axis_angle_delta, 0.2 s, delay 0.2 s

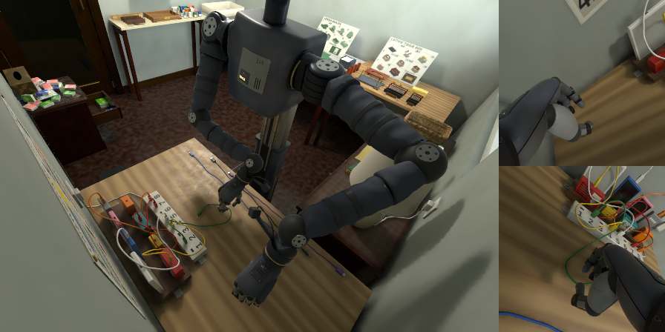R 308 136 38, -1 1 -100, 99 -15 -1, 10, tips 17 29 106, 18 65 107, 7 43 74, -10 40 66, -21 39 59. L 520 414 200, -1 0 -100, -100 2 1, 15, tips 15 -25 124, 15 -69 126, 6 -43 74, -10 -40 66, -21 -39 59. Base. Camera 708 497 856, -56 -42 -72, -69 71 12

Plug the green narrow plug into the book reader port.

right position: 1.8 -4.4 4.2; rotation: 0.00 -0.01 1.00 12.4; gripper: 1.0; thumb: 0.0 0.0 0.1; index: 0.0 0.0 0.0; middle: 0.0 0.0 0.0; little: 0.0 0.0 -0.1
left position: 0.0 0.0 0.0; thumb: 0.0 0.0 0.0; index: 0.0 0.0 0.0; middle: 0.0 -0.1 0.0; ring: 0.0 0.0 0.0; little: 0.0 0.0 0.0
base: 0.0 0.0 0.0
